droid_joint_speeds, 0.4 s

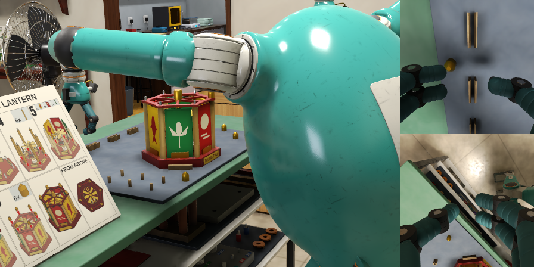R joints 120 115 -66 128 120 -103 -124, 331 -358 249, 0 0 -100, -98 19 0, 18, tips 0 -18 145, 12 17 146, -12 17 147. L joints 111 58 -85 62 -81 82 -133, 653 279 67, 3 1 -100, -94 -33 -3, 41, tips 0 30 130, 12 -29 131, -12 -29 131. Torso joints 384. Base. Camera -741 878 445, 78 -57 -26, -60 -80 -4

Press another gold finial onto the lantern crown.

[0.00, 0.00, 0.00, 0.00, 0.00, 0.00, 0.00, 0.86, 0.000, 0.000, 0.000, 0.000, 0.000, 0.000, 0.000, 0.000, 0.000, -0.05, -0.23, 0.00, -0.52, 0.01, -0.01, -0.15, 0.67, 0.000, 0.000, 0.000, 0.000, 0.000, 0.000, 0.000, 0.000, 0.000, 0.000, 0.000, 0.000, 0.000]
